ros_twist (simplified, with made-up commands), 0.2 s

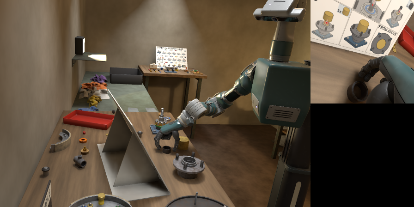R 433 -41 21, 2 1 -100, 100 1 2, 54, tips 15 12 125, 24 81 125, 7 81 125, -10 40 66, -21 39 59. Base. Camera 342 1031 555, 14 -95 -29, -98 -17 8

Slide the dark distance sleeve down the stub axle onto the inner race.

twist: {linear: {x: 0.000, y: 0.000, z: 0.000}, angular: {x: 0.00, y: 0.00, z: 0.00}}
gripper: {position: 0.039}
thumb: {thumb_x: -0.001, thumb_y: 0.053, thumb_z: 0.000}
index: {index_x: 0.000, index_y: -0.042, index_z: 0.000}
middle: {middle_x: 0.000, middle_y: -0.043, middle_z: 0.000}
ring: {ring_x: 0.000, ring_y: 0.000, ring_z: 0.000}
little: {little_x: 0.000, little_y: 0.000, little_z: 0.000}
cmd_vel: {linear: {x: 0.000, y: 0.000}, angular: {z: 0.00}}
